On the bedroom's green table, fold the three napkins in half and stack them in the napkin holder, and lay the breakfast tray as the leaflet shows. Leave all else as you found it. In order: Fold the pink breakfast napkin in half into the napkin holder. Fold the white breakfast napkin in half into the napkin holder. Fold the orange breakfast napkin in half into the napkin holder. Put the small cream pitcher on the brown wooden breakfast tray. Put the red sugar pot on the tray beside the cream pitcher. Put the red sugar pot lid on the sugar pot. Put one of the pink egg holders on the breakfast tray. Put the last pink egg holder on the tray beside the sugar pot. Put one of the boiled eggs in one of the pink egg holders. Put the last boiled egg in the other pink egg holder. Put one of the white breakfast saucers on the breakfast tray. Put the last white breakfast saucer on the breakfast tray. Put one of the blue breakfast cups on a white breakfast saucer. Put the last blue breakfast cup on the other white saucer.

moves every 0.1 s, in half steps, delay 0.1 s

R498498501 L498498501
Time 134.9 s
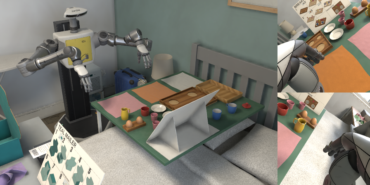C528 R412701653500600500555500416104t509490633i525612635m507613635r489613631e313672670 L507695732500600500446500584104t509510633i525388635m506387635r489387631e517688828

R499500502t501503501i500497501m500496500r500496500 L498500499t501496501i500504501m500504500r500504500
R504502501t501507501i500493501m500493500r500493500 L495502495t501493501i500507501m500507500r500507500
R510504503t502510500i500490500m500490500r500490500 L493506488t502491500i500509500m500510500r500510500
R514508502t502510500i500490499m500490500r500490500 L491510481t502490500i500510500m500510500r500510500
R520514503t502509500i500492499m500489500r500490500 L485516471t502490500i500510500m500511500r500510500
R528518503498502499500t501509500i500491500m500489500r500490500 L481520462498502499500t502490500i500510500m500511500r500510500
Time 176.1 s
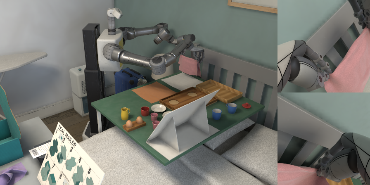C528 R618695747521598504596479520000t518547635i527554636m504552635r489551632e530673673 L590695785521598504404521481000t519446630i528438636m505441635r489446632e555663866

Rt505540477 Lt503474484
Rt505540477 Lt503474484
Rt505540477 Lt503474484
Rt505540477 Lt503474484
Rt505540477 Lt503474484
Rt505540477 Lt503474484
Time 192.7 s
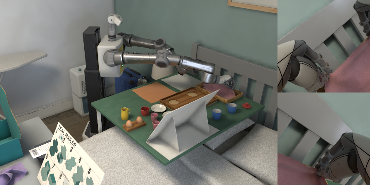C528 R667724691556582513579442520000t518547635i527554636m504552635r489551632e540668692 L639722728543590511413544479000t519446630i528438636m505441635r489446632e544679793

R484476498500496500500t505540477 L490470499499496502500t503474484
R486476496500496500500t505540477 L491468502499494502500t503474484
R488478497500494500500t505540477 L492468500499494502500t503474484e480490472
R490480497t505540477 L492476500t503474484e485490478
R492486498502498501500t505540477 L493484502500498500500t503474484e488492482
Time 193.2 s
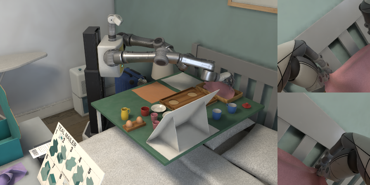C528 R664719690556582515579442523000t518547635i527554636m504552635r489551632e538663690 L637715727541591512413542475000t519446630i528438636m505441635r489446632e542674790

R493492502t505540477 L495490505500498500500t503474484e490500485
Rt505540477 Lt503474484e492510490
Rt505540477 Lt503474484
Rt505540477 Lt503474484
Rt505540477 Lt503474484
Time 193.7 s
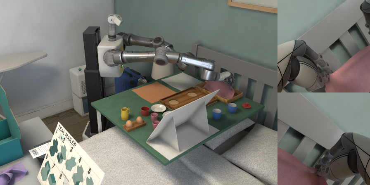C528 R664718690555582516579443522000t518547635i527554636m504552635r489551632e538663689 L637714727541591512413542475000t519446630i528438636m505441635r489446632e541673789

Rt505540477 Lt503474484
Rt505540477 L495498505t503474484
R493496502t505540477 L494498507t503474484
Rt505540477 Lt503474484
R495496503t505540477 Lt503474484
Rt505540477 Lt503474484
Rt505540477 Lt503474484
Rt505540477 L493498502t503474484
R496496501498498499500t505540477 L491498502t503474484
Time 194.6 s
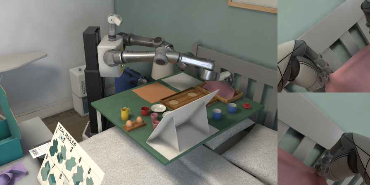C528 R664718690555582516579443522000t518547635i527554636m504552635r489551632e537662689 L637714727541591512413542475000t519446630i528438636m505441635r489446632e542673790

R494496498t505540477 L488496499t503474484
R490494497500498500500t505540477 L483496493t503474484
R489494495500496500500t505540477 L476498490t503474484
R489492495t505540477 L474498489500502500500t503474484
R489494495500496500500t505540477 L476498490t503474484
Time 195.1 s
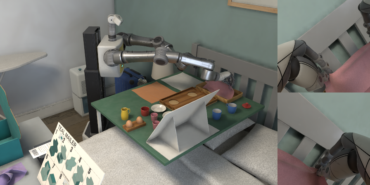C528 R663718689555582517578443525000t518547635i527554636m504552635r489551632e537662688 L633714725541590512413543475000t519446630i528438636m505441635r489446632e542672789

R487494495t505540477 L478498490t503474484
R486494492t505540477 L476500488499502502500t503474484
R486494492500498500500t505540477 L476500490t503474484
R485494496t505540477 L476500490t503474484
R485494496t505540477 L476502490498502499500t503474484
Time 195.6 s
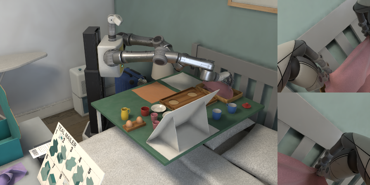C528 R660717686554582518578443526000t518547635i527554636m504552635r489551632e535661685 L628714721540591511412542476000t519446630i528438636m505441635r489446632e541671788

R483494493t505540477 L476504488t503474484
R483494493t505540477 L478502490t503474484
R483496493t505540477 L480502491t503474484
R487496495t505540477 L485502494t503474484
Rt505540477 L490500497t503474484e494518492
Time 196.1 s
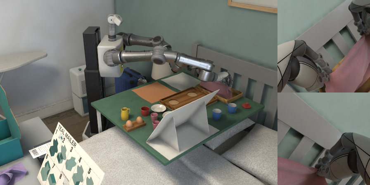C528 R657716684554582518578443526000t518547635i527554636m504552635r489551632e532658681 L623715717541591510412542477000t519446630i528438636m505441635r489446632e540671787

R496496501t505540477 L493498502500502500500t503474484e500518494
Rt505540477 Lt503474484
Rt505540477 L497498503500500500500t503474484
Rt505540477 Lt503474484
Rt505540477 Lt503474484
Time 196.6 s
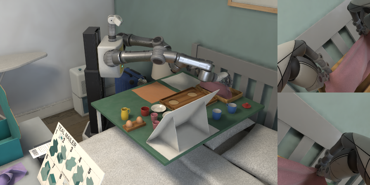C528 R657716684554582518578443526000t518547635i527554636m504552635r489551632e532658681 L622715716541591510412542477000t519446630i528438636m505441635r489446632e540673787

Rt505540477 Lt503474484
Rt505540477 Lt503474484
R497498503t505540477 L499498504t503474484
R498498501t505540477 Lt503474484
Rt505540477 Lt503474484
Rt505540477 Lt503474484
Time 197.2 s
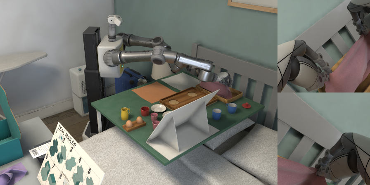C528 R657716684554582518578443526000t518547635i527554636m504552635r489551632e532658681 L622716716541591510412542477000t519446630i528438636m505441635r489446632e540673787

Rt505540477 Lt503474484
Rt505540477 Lt503474484
Rt505540477 Lt503474484e498522493
Rt505540477 Lt503474484e499534496
R497498503t505540477 Lt503474484e498542493
Rt505540477 Lt503474484e494544492
R496494501t505540477 L497496503t503474484
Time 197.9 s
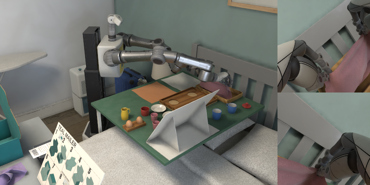C528 R657716684554582518578443526000t518547635i527554636m504552635r489551632e532658681 L622716716540591510412542477000t519446630i528438636m505441635r489446632e541680787

R494490500t505540477 L495492503t503474484
R492484500t505540477 L493482502501502498500t503474484
R490476499t505540477 L493476502501504498500t503474484
R488470497t505540477 L491470502501504498500t503474484
R486466496t505540477 L490468499501504498500t503474484
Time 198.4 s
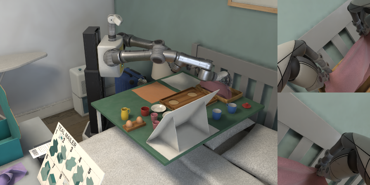C528 R656713683554582518578443526000t518547635i527554636m504552635r489551632e531654680 L622712716541590510412543479000t519446630i528438636m505441635r489446632e542678789

R485466494t505540477 L490468499501504498500t503474484
R485466494t505540477 L492466500501504498500t503474484
R485468494501500498500t505540477 L490466499501504498500t503474484
R483468493t505540477 L488466497501504498500t503474484
R478470488t505540477 L485470494501504498500t503474484e496482501
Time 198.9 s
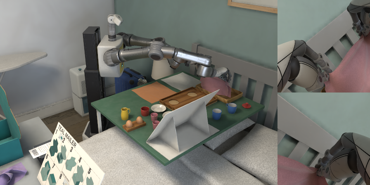C528 R653705681555582518577442526000t518547635i527554636m504552635r489551632e527648677 L620704715543590509412544482000t519446630i528438636m505441635r489446632e542673790

R476474488t505540477 L481474493499504498500t503474484
R473480485t505540477 L479480492499504498500t503474484
R473486485t505540477 L478486490501504498500t503474484
R472492482t505540477 L476492488t503474484
R470498482t505540477 L474498487t503474484
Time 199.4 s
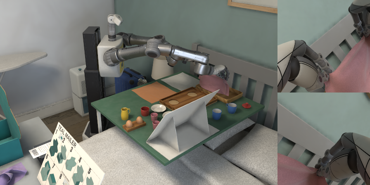C528 R646700676555582518577442526000t518547635i527554636m504552635r489551632e521643672 L615698712546589507412546486000t519446630i528438636m505441635r489446632e542670790

R470500482t505540477 L474500487t503474484
R471500484t505540477 L474500487501502498500t503474484
R471502484t505540477 L474502487t503474484
R471502484t505540477 L476502488t503474484
R473502485t505540477 L478502488t503474484
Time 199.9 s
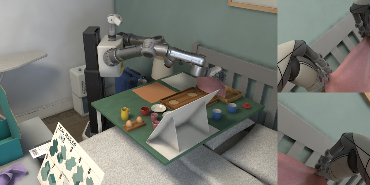C528 R639701671555582518577442526000t518547635i527554636m504552635r489551632e514641666 L609699707546588507413547487000t519446630i528438636m505441635r489446632e540671787

R475502485t505540477 L480500491t503474484
R482502491t505540477 L483500493t503474484
R487500495t505540477 L488500497t503474484
Rt505540477 Lt503474484
Rt505540477 Lt503474484
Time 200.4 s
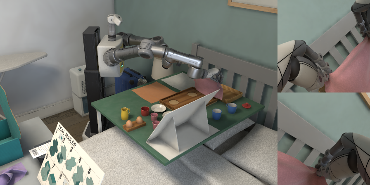C528 R635702668555582518577442526000t518547635i527554636m504552635r489551632e511641663 L606700705546588507413547487000t519446630i528438636m505441635r489446632e539671786

R499498504t505540477 L499498504t503474484e495496495
R501500504t505540477 L500500506t503474484e497490497
R504504507t505540477 L506506510t503474484e499492502
R510508511t505540477 L510510511t503474484e500498500
R513510514t505540477 L513512514499498502500t503474484e499498498
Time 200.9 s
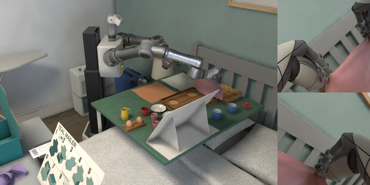C528 R636703668555582518577442526000t518547635i527554636m504552635r489551632e513642664 L607701705546588507413547487000t519446630i528438636m505441635r489446632e539669787

R515512514t505540477 L514514516t503474484e499494496
R516514517t505540477 L516516517499498502500t503474484e497488495
R516514517t505540477 L516516517499496502500t503474484e495494497
R515512514t505540477 L516516517t503474484e495494495
R514514516t505540477 L514516516499498502500t503474484e498502499
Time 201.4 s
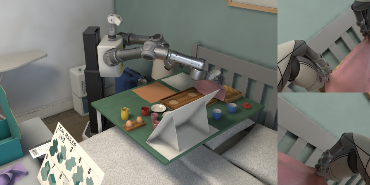C528 R640707672555582518577442526000t518547635i527554636m504552635r489551632e517646666 L612706709545589508412545484000t519446630i528438636m505441635r489446632e539666787

R516514517t505540477 L516514517499498502500t503474484e501512498
R516512517t505540477 L516516517499498502500t503474484e502520501
R515514514498502499500t505540477 L516516517t503474484e502518499
R515514514t505540477 L516516517499498502500t503474484
R514512516501502498500t505540477 L516516519t503474484
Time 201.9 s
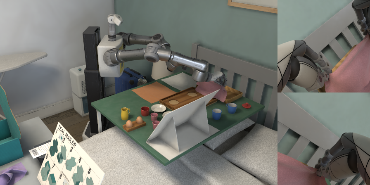C528 R645712675555582518578443526000t518547635i527554636m504552635r489551632e522650670 L617711713543590509412544483000t519446630i528438636m505441635r489446632e541668789

R514512516t505540477 L516516519t503474484
R513512514t505540477 L518514517498498499500t503474484
R515512514t505540477 L518514517t503474484
R514514516500502500500t505540477 L516514519499500502500t503474484
R513512514t505540477 L516514519499500502500t503474484
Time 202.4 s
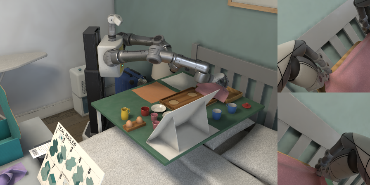C528 R650716679555582518578442525000t518547635i527554636m504552635r489551632e526655673 L622716716542590509412543481000t519446630i528438636m505441635r489446632e542671791

R512510516t505540477 L518514519t503474484
R515510514498502499500t505540477 L518514517t503474484
R514512516t505540477 L518512517t503474484
R514512516501502498500t505540477 L518512519499500502500t503474484
R514510516501504498500t505540477 L518510519t503474484
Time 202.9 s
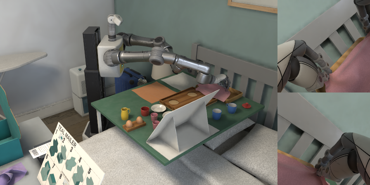C528 R655720682555582516578443524000t518547635i527554636m504552635r489551632e530659677 L627720720541591509411542481000t519446630i528438636m505441635r489446632e544675793

R516508517t505540477 L518510519t503474484
R516508517498504499500t505540477 L518510519t503474484
R516508519t505540477 L520508520t503474484
R514506516500504500500t505540477 L520506520t503474484
R516504517501504498500t505540477 L520506520t503474484
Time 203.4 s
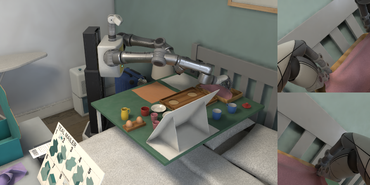C528 R660723686556582515579443522000t518547635i527554636m504552635r489551632e535663683 L633723725540591509411541481000t519446630i528438636m505441635r489446632e545678794

R516504519501504498500t505540477 L521506522t503474484
R516504519500504500500t505540477 L519504522t503474484
R516504517498506499500t505540477 L519502522t503474484
R516504517t505540477 L520502520t503474484e498508493
R516504519500504500500t505540477 L520504520500502500500t503474484e498510491
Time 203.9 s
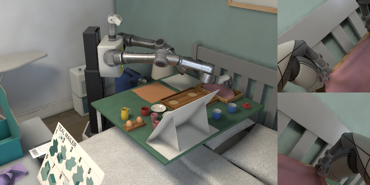C528 R665725690556582512580442518000t518547635i527554636m504552635r489551632e539668690 L640725730540591509411541481000t519446630i528438636m505441635r489446632e545680795

R516502517500506500500t505540477 L522500520t503474484
R514500516t505540477 L519502522t503474484
R510506517501504498500t505540477 L514504518t503474484
R505500512t505540477 L509500515t503474484
R500498506t505540477 L504500509t503474484
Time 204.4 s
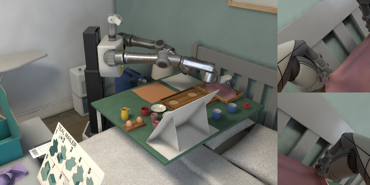C528 R670727694557582511580442515000t518547635i527554636m504552635r489551632e542672698 L646727734540591509411541482000t519446630i528438636m505441635r489446632e546681796

R497498505498502499500t505540477 Lt503474484
R495498505t505540477 Lt503474484
Rt505540477 Lt503474484
Rt505540477 Lt503474484
Rt505540477 Lt503474484
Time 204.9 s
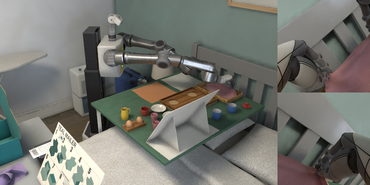C528 R671727694557582510580442515000t518547635i527554636m504552635r489551632e542672699 L646727734540591509411541482000t519446630i528438636m505441635r489446632e545682795

Rt505540477 Lt503474484
Rt505540477 L494496507t503474484
R491498502t505540477 L492496506t503474484
Rt505540477 Lt503474484
R491496502t505540477 Lt503474484
Rt505540477 Lt503474484
Rt505540477 Lt503474484
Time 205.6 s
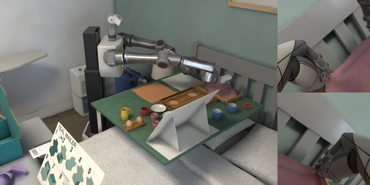C528 R670727694557582510580442515000t518547635i527554636m504552635r489551632e542672698 L646727734540591509411541482000t520446630i528438636m505441635r489446632e546682796

Rt505540477 Lt503474484
Rt505540477 Lt503474484
R493500502t505540477 L495500503t503474484
R493504502t505540477 L495504503t503474484
R493508502t505540477 L493510502t503474484
R493512502t505540477 L493514502499502502500t503474484
R493514502502500501500t505540477 L491516502t503474484
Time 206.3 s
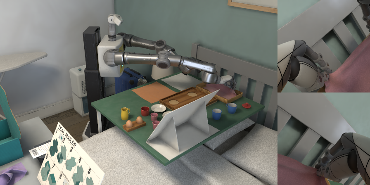C528 R670729694557582510580442515000t518547635i527554636m504552635r489551632e542673698 L646729734540591508411541482000t520446630i528438636m505441635r489446632e546683796

R491516502t505540477 L491516502498502499500t503474484
R491516502t505540477 L491518502498502499500t503474484
R490516499499500502500t505540477 L491518502499502502500t503474484
R488514499498502506500t505540477 L488516499498502506500t503474484
R488510497498502508500t505540477 L486514496498504508500t503474484
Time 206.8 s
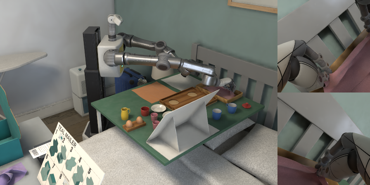C528 R670734693555583511581444515000t518547635i527555636m504552635r489551632e543676698 L644734733539592507410539483000t520446630i528438636m505441635r489446632e546685796

R486508496497504510500t505540477 L485510496497504510500t503474484
R485508496499504512500t505540477 L485508496499504512500t503474484
R486504496498504514500t505540477 L485504494499504512500t503474484
R486502496496504514500t505540477 L485502494497504512500t503474484
R486502498497504512500t505540477 L485502496497504512500t503474484
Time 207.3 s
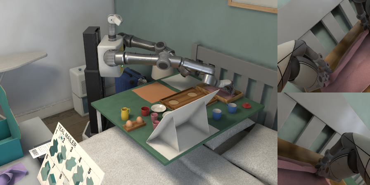C528 R667737691546588508587453513000t518547635i527555636m504552635r489551632e544675703 L641737730530595504406530486000t520446630i528438636m505441635r489446632e545686795

R485502496497504512500t505540477 L484502498499504510500t503474484
R486502496497504512500t505540477 L485502496499504510500t503474484
R488500497498504508500t505540477 L488500497498502508500t503474485
R490500499498502506500t505540477 L492500500498502506500t503474485
R492498500497502503500t505539477 Lt503474484
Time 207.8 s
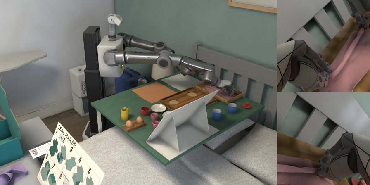C528 R665738690538592505592461511000t518547634i527555636m504552635r489551632e544674705 L638739728521598502403521489000t520445630i528438636m505441635r489446632e544685794

Rt505539477 Lt503474484r500501500
Rt505539477 Lt503474484
Rt505539477 Lt503474484
Rt505539477 Lt503474484
Rt505539477 Lt503474484
Rt505539477 Lt503474484e494514492
Rt505539477 Lt503474484e492524492
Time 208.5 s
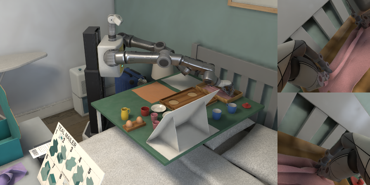C528 R665739690537593504592463511000t518547634i527555636m504552635r489551632e544674705 L638739728520598502403520489000t520445630i528438636m505441635r489447632e544686794

Rt505539477 Lt503474484e488534489
Rt505539477 L495498505t503474484e487530488
R493494502501500498500t505539477 L493494504501500498500t503474484e492520492
R493486502501498496500t505539477 L494488507501498496500t503474484e497502497
R493476502502496494500t505539477 L493478504500496494500t503474484e502486501
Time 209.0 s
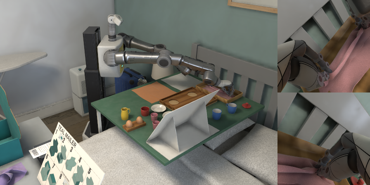C528 R665738689538592505592462511000t518547634i527555636m504552635r489551632e544672704 L638738728521598502403521489000t520445630i528438636m505441635r489447632e544690794

R491470502502496492500t505539477 L491468502500496492500t503474484e504474501
R490460499503494488500t505539477 L491460504503496490500t503474484e502474501
R490454499501492488500t505539477 L491454504503494490500t503474484e499482496
R490454499501494488500t505539477 L489454501501494490500t503474484e497490497
R492456500503494488500t505539477 L490454499501494490500t503474484e496488491
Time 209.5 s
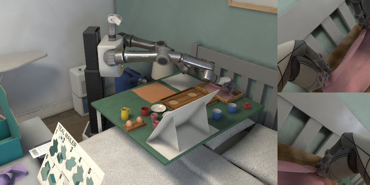C528 R664729689546589508587454515000t518547634i527555636m504552635r489551632e540664696 L637729728529596505406529485000t520445630i528438636m505441635r489447632e546683796

R490450497503492488500t505539477 L489454501503496490500t503474484
R486460496502492492500t505539477 L486458498503496490500t503474484
R487454493502494492500t505539477 L485454496502496492500t503474484
R483458493502494494500t505539477 L481458493502498494500t503474484
R483458493501494496500t505539477 L480458491502500494500t503474484
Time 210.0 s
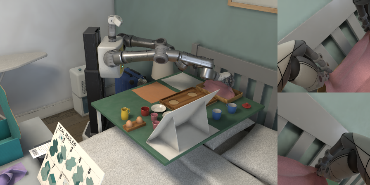C528 R663718688553584512582446519000t518547634i527555636m504552635r489551632e535658688 L635717726537593507409538482000t520445630i528438636m505441635r489447632e546677796

R483460493503494497500t505539477 L479460492502500494500t503474484
R482460491501494496500t505539477 L480460491500500494500t503474484
R480462491501494498500t505539477 L480460491t503474484
R478462488501494498500t505539478e494482492 L476460490501500496500t503474484
R478464488t505539478e494482490 L476462490t503474484
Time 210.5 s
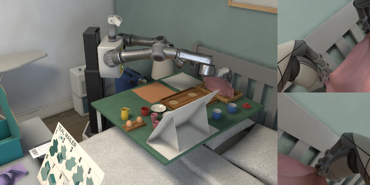C528 R658708685554583515580444522000t518547634i527555636m504552635r489551632e531651683 L630707723541591508411542482000t520445630i528438636m505441635r489447632e545671796

R477466486501496498500t505539478 L473466487501500496500t503474484
R474474483t505539477 L469472484501500496500t503474484
R470476482501496498500t505539477 L468476479t503474484
R466480481t505539478 L464480478501502498500t503474484
R462488478502496501500t505539478 L462486478501502498500t503474484
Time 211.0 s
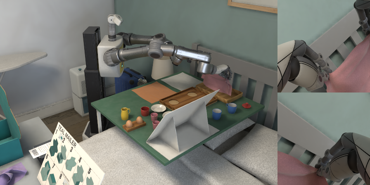C528 R652701680555582517578442525000t518547634i527555636m504552635r489551632e524645676 L623699718544589508412545483000t520445630i528438636m505441635r489447632e543667793

R462492478t505539478 L462492480501502498500t503474484
R463498476500498500500t505539478 L462500478501502498500t503474484
R463502476t505539478 L462502478501502498500t503474484
R462506478t505539478 L462502478500502500500t503474484
R462504478t505539478 L462502478500504500500t503474484
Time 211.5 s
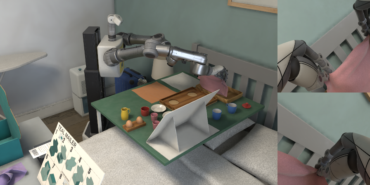C528 R643701673555582518578442526000t518547634i527555636m504552635r489551632e516643667 L614699711546589508413546485000t520445630i528438636m505441635r489447632e541667790

R466504479t505539478 L466502481t503474484
R472502482t505539478 L471502484501502498500t503474484
R478502488t505539478 L478502488t503474484e490516483
R487500495t505539478 L487502495t503474484e493520488
R492498500t505539478 L494500500t503474484e496518493
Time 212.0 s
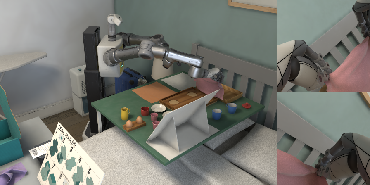C528 R636702668555582519578442526000t518547634i527555636m504552635r489551632e511642662 L607700706547588507413547487000t520445630i528438636m505441635r489447632e539669787

Rt505539478 Lt503474484e497510495
R499498504t505539478 L499500504t503474484
R503502505t505539478 L500502506t503474484e497496497
R506506508t505539478 L506508510499500502500t503474484e498492499
R510508511t505539478 L510508511t503474484e499494498
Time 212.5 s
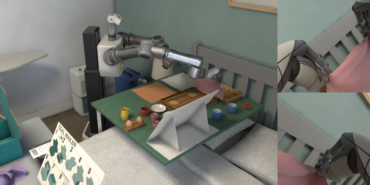C528 R636703668554582519578443526000t518547634i527555636m504552635r489551632e512643662 L607701706547588507413547487000t520445630i528438636m505441635r489447632e540669787

R513510514t505539478 L513510514498498501500t503474484e500500500
R513514514t505539478 L512516516499496502500t503474484e498504499
R514514516t505539478 L514518516499496502500t503474484e497502495
R514514516t505539478 L515516514t503474484e498500493
R515514514t505539478 L515514514499498502500t503474484e498504499
